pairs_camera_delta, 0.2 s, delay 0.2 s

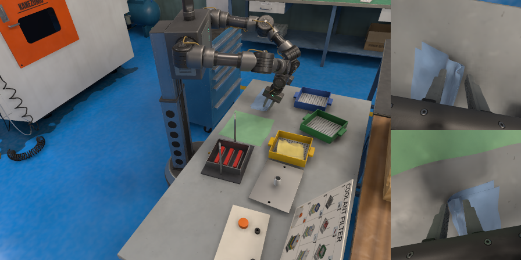R 438 -145 1686, -18 64 74, -85 -48 22, 25. L 543 -270 1819, -18 65 74, 85 48 -22, 34. Base. Camera 1041, -9 -76 -64

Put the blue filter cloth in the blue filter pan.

R: position x=-5 y=-34 z=-39 rotation rx=-1.1 ry=+1.4 rz=-1.5 grip=+10 | L: position x=-1 y=-21 z=-25 rotation rx=-1.7 ry=+3.3 rz=+1.2 grip=+2 | base forward=+0 left=+0 turn_left=+0.0
